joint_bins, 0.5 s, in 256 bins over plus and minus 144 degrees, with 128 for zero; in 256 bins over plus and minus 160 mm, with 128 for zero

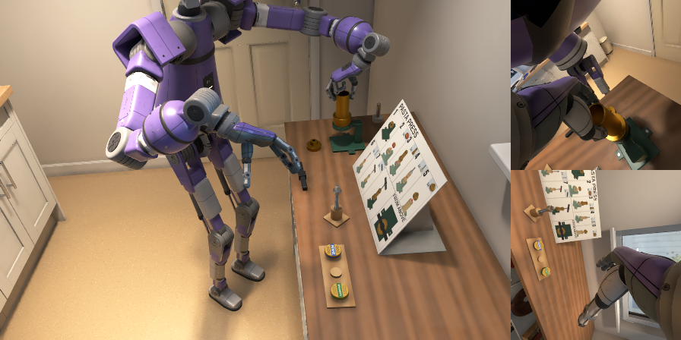R joints 43 54 -7 105 -122 71 129, 537 -369 372, 57 -40 -72, 57 82 0, 96, tips 15 -12 123, 21 106 124, 4 106 125, -13 107 122. L joints 75 49 -68 74 103 -113 -127, 399 296 214, 0 -1 -100, 90 43 0, 45, tips 15 -14 124, 23 -75 125, 6 -73 125, -10 -43 56. Torso joints 531. Base. Camera 1013 -1019 1014, -49 62 -61, 82 56 -9

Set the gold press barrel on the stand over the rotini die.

128 128 128 128 128 128 128 255 128 128 128 128 128 128 128 128 128 128 128 128 120 140 135 138 136 151 162 148 128 131 128 128 123 128 128 122 128 128 129 133 128 128 128 128
